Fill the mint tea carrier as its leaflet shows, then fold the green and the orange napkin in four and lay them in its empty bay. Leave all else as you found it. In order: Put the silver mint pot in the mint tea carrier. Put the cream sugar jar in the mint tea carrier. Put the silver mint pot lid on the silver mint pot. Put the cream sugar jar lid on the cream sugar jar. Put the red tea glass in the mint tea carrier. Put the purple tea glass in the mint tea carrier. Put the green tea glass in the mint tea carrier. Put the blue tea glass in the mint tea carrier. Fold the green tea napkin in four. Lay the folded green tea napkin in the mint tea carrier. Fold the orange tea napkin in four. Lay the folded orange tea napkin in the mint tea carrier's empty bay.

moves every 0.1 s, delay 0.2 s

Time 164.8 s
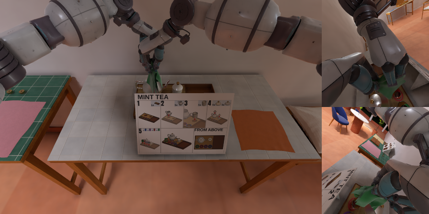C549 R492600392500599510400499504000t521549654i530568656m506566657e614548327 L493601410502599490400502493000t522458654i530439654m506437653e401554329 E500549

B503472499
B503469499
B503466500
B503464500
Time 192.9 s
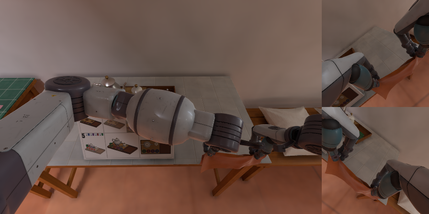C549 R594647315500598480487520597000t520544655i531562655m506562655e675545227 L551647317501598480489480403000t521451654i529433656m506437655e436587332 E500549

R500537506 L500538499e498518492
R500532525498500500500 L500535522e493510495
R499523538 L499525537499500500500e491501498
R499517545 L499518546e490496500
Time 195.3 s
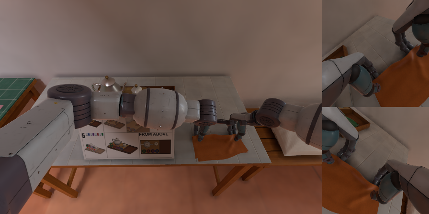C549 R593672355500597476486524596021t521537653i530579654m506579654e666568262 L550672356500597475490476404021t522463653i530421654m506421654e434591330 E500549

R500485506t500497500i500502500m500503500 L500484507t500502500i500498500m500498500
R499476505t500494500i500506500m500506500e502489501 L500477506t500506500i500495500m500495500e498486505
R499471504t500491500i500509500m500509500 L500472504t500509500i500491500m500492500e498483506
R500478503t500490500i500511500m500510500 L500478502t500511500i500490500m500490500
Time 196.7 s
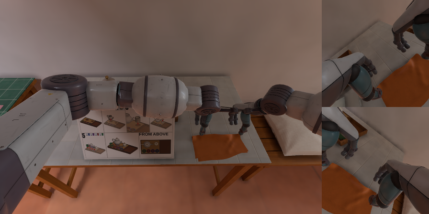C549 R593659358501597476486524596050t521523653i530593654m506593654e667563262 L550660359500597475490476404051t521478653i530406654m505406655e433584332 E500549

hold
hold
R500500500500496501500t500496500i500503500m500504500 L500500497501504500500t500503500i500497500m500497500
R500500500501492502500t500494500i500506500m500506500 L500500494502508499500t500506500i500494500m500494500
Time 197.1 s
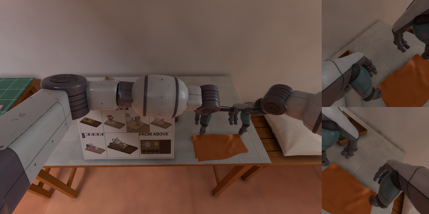C549 R593659358501597476486524596050t521523653i530593654m506594654e666563262 L550659359500597475490476404051t521478653i530406654m505406655e433584332 E500549

R500500500501487503500 L500500490503513499500
R500500500501483503500 L500500487503516499500
R500499500502481504500 L501499483503518498500e489494500
R500500500502481504500 L501500480504518498500e488494500
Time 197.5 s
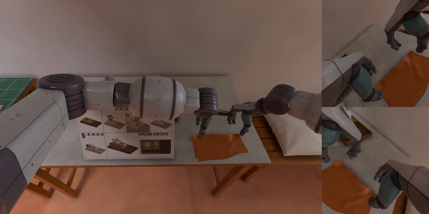C549 R593659358502597477468522592061t521517653i530599654m506599654e667563261 L550660355497598480473479406062t521483653i530401654m505401655e430583332 E500549

R500500500502482504500 L501500478504518498500
R498501499501482504500 L502501477503518499500
R496500499501481504500 L505499478503518499500
R494500499501481504500 L508499478503518498500
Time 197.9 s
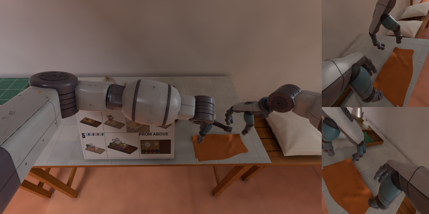C549 R593659358502598481443517581062t521517653i530599654m506599654e667562260 L551660347494599487448486416063t521483653i530400654m505400655e426581332 E500549

R491500499501481504500 L511501480503518498500e501495502
R489500498501481504500 L513501482503518498500e505493504
R487500497501481504500 L516499486503518499500
R486501497501482504500 L517500489503518499500
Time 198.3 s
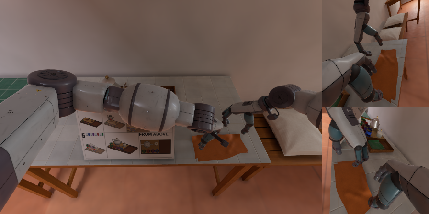C549 R589659358502599484422512561062t521517653i530599654m506599654e666564263 L556659338494600494427491432063t521483653i530400654m505400655e427579333 E500549

R485501497502482504500 L519501494504518498500
R485503497502481504500e493506513 L518503498503518498500
R485506496501481503500 L518505501503518498500
R485506497501481503500 L519506503503518498500
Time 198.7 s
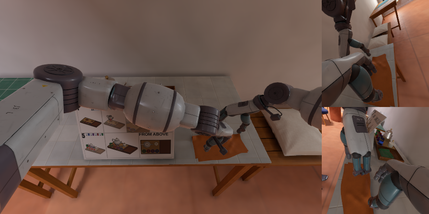C549 R583660356501599487408506538062t521517653i530599654m506599654e664567267 L563660335494600501412495454063t521483653i530400654m505400655e431577335 E500549

R485511495501481504500 L517511503503518498500e516491505
R487511496501482504500 L516511504503517498500e516489505
R488511497501485503500 L514511504503514498500e516491504
R490511497500488502500 L512511503502511499500e515495502
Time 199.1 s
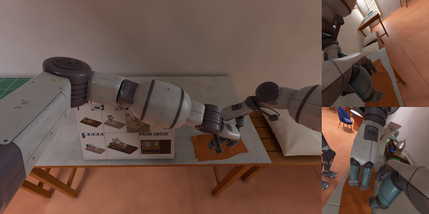C549 R577664354499599489401500511062t521517653i530599654m506599654e660572273 L571664337497600508402499478063t521483653i530400654m505400655e438572337 E500549

R491511497500493501500 L509510502501507499500e511500501
R494508498 L507508502e508503500
R496506499 L504507500
R499504499 L502504500
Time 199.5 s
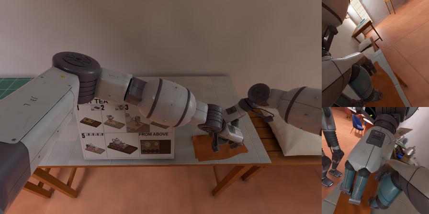C549 R573668353498599490400498499062t521517653i530599654m506599654e657575276 L575668338500599510401501490063t521483653i530400654m505400655e444571337 E500549

R500502500
L500501500
hold
hold
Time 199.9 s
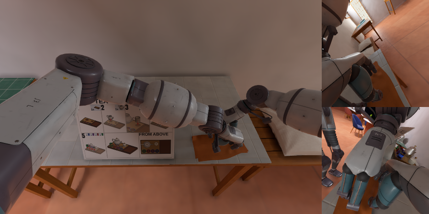C549 R573669353498599490400498500062t521517653i530599654m506599654e657576276 L576669338500599510401501489063t521483653i530400654m505400655e444572337 E500549

R500501500 L500501500
R500507499 L500507500
R500514499 L500514500
R501516499501501500500 L500515500
R501512499 L500512501
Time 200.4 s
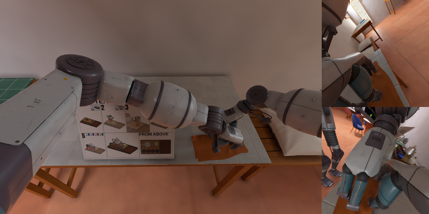C549 R573671353498599490400498500062t521517653i530599654m506599654e656577276 L576671338500600510401501489063t521483653i530400654m505400655e445574337 E500549

R500507499 L500507501
R500505499501500500500 L500506500
R500504499 L500504500
R500504499501501501500 L500504500
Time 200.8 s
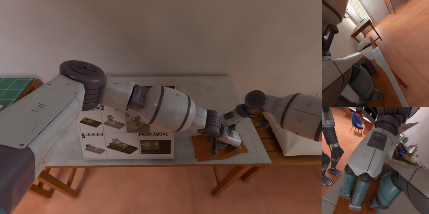C549 R573675353498600491400498501062t521517653i530599654m506599654e656579276 L576676338500600510401501489063t521483653i530400654m505400655e445577336 E500549

Rt501499500 L500505501
Rt501504500i500499500m500499500 Lt500496500i500501501m500502500
R501504500501501500500t501506500i500495500m500496500 Lt500493500i500505501m500505500
L499504501
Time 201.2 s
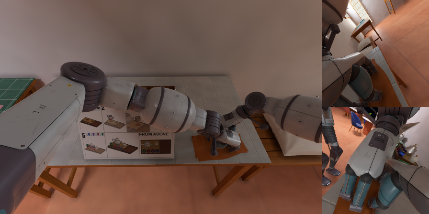C549 R573676353498600492400498501062t520516653i530599654m506599654e657579276 L576676339500599510401501489063t521484653i530401654m505400655e446578336 E500549

R501504499501501501500i500495500m500496500 Li500505500m500505500
Rt500504500i500496500m500496500 Lt501496500i500506500m500505500
R500503500501500501500i500496500m500496500 L499504501m500505500
R500503500501500500500t501504501i500496501m500496501 Lt501496500i500506500m500505500
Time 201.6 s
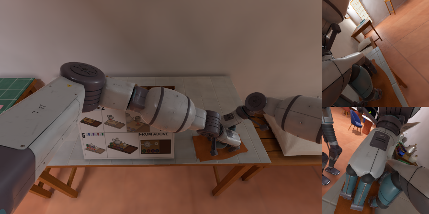C549 R573676353498600494400498503054t520520653i530594654m506595654e657578274 L576676339501600510401502489054t521479653i530403655m506406655e445578336 E500549

Ri500496501m500496501 Lt501496500i500506500m500505500
R500503500501501501500t501505500i500496500m500496500 L499504501t500496500i500506500m500505500
R500503499t501506499i500494499m500495500 Lt500495500i500506500m500505500
Ri500494500m500495500 Lt500495500i501507500m500505500
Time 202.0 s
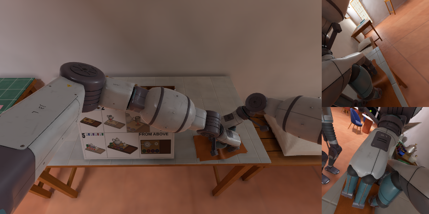C549 R573676353499600495400499503047t521522654i530589655m506590654e658578274 L576676339501600510401502489046t521476653i529408655m506413655e445578336 E500549

R500503500501501501500t500505500m500496500 L499503501t500495500i501507500m500505500
Ri500496500m500496500 Lt500495500i500507500m500505500
R500503500501500500500t500504501i500494500m500496501 L499504501t500495500i500507500m500505500
R500503499501500500500t500505500i500494500m500496500 Lt500495500i500507500m500505500
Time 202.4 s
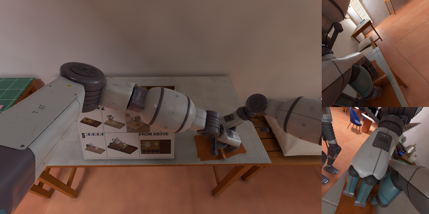C549 R573676353498600497400499504036t521527653i530583655m506584654e658578273 L576676338501599510401502489035t521471653i530414655m506419655e445578336 E500549

Rt500506500i500495500m500495500 Lt500495500i500508499m500505500
R500503500501501501500t500507500i500494500m500495500 Lt500495500i500508499m500505500
R500503500i500494500m500495500 Lt500495500i500507500m500505500
Rt500506500i500494500m500495500 L499505501t500494500i500505500m500506500
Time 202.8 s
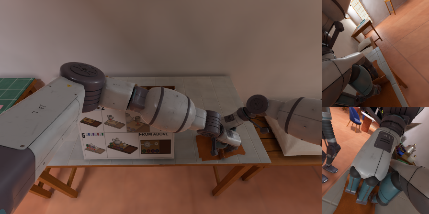C549 R573676353499600498400499504026t521531653i530576655m506579654e659577272 L576676339501599510401502489022t521466654i530421655m506425655e445578336 E500549

R501504500501501500500t500506500i500494500m500495500 Lt500494500i500505500m500506500
Rt501507500i500494500m500495500 L499504501t500494500i500506500m500506500
R500503499t500507500i500493500m500495500 Lt500494500i500506500m500506500
R500504499501500500500t500507499i500493499m500495500 L499505501t500494500i500506500m500506500
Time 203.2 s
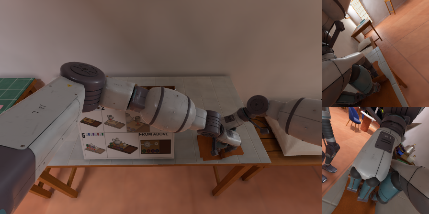C549 R573676353500600500400500506013t521537654i530569655m506573655e659577272 L576676339501599510401502489009t521459654i529428655m506432655e445578336 E500549

Rt500507500i500494499m500495500 Lt500494499i500507499
R500503500501501501500t500505500m500495500 Lt500492499i500507499m500504499
R500504500501501501500t500502500m500495500 Lt500494498i500504498
R500504500m500495500 L499504501t501488496i500507497m501506497
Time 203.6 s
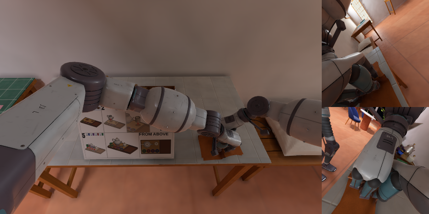C549 R573676352500600501400500506003t521542654i530563655m506567655e660577271 L577676339501599510401502489001t521456654i529433655m505436656e445578336 E500549

R500504499501500500500t501509498i500496499m500499499 Lt501483494i500511496m501508496
R501504500501501500500t502515496i499493497m500499498 L499504501t502481494i500512496
Rt502520494i499490496m500497497
Rt502520494i499488496 L499505500
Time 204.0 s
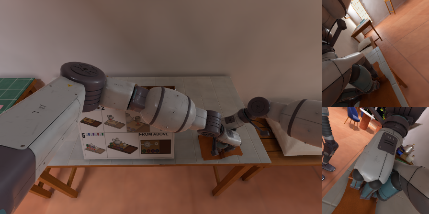C549 R573676352500600503400500507000t521542654i530562655m506563654e660576270 L577676339500599510401502489000t521456654i530434655m505437656e445578336 E500549

R500503499501500500500
R500504499
R500504499501501501500 L499505501
hold
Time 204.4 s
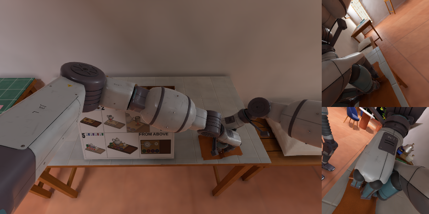C549 R573676352500600503400500508000t521543654i530562655m506563654e660576270 L577676339500599511401502489000t521456654i530435655m505437656e445578336 E500549

hold
R500505500501500500500
L499504501
L499504500500500501500
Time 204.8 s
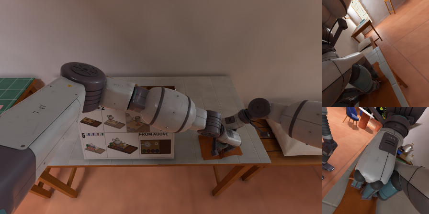C549 R573676352500600503400500509000t520543654i530561655m506563654e660576270 L577676339500599511401502490000t521456654i530435655m505437656e445578336 E500549

R501504500501501500500
L499505501
hold
hold
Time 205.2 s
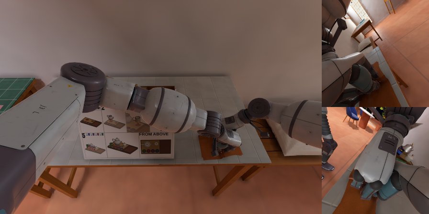C549 R573676352501600504400500509000t520544654i530562655m506563654e660576269 L577676339500599511401501490000t521456654i530435655m505437656e445578336 E500549

R500500499 L499501501
R500495499 L499496501
R500487500 L500489501
R501481500 L500482501
R500478499 L500478500
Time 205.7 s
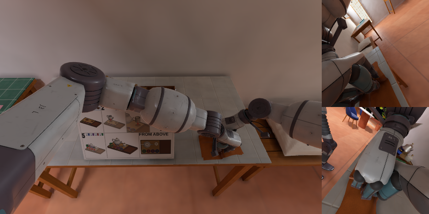C549 R573674351500600504400500509000t520544654i530561655m506563654e661575268 L576674338500599511401501490000t521456654i530435655m505437656e444576336 E500549

R499478499 L499479500
R500486500 L499487500499499500500
hold
L500501501
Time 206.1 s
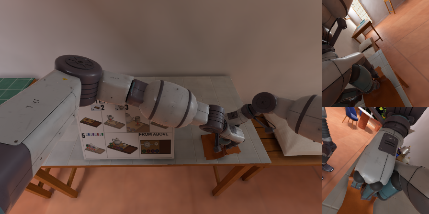C549 R573665352500600504400500509000t520544654i530562655m506563654e662572267 L576666339500599512401501490000t521456654i530435655m505437656e443572337 E500549

hold
hold
hold
R500498499 L499499500
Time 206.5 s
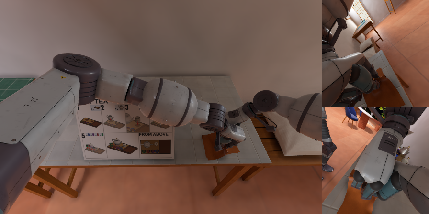C549 R573665352500600504400500509000t520544654i530562655m506563654e662572267 L576665339500599512401501489000t521456654i530435655m505437656e443572337 E500549

R499486502 L498487503499500500500e499485503
R496472506500500500500 L496473507
R490464517499499501500 L490465517
R483467526497499501500e489496526 L483467526498500500500
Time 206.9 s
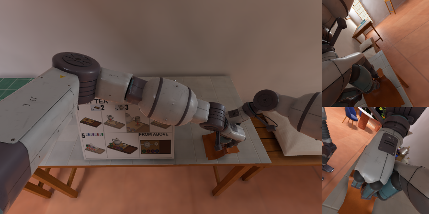C549 R573661352500600504400500509000t520544654i530562655m506563654e663570267 L576661339500599512401501490000t521456654i530435655m505437656e442566338 E500549

R478472537497499501500 L478473536498501500500
R476478543497499501500 L475479542
R475485543496499500500 L474485542498501500500e481477500
R474487544496499500500 L474487543e482483499
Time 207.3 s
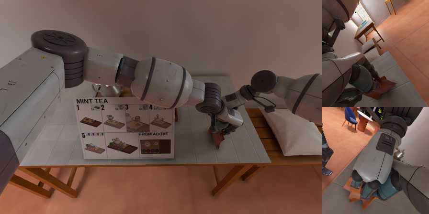C549 R566647365499600500400499508000t520544654i530562655m506563654e656571281 L569648352500599512400501491000t521456654i530435655m505437656e435554340 E500549

R474487545497499500500 L474487543e482491498
R474489544498499500500 L473489543e482500497
R474489543498498500500 L473489543500501500500e483504497
R475488542498498501500 L475489541e485506496
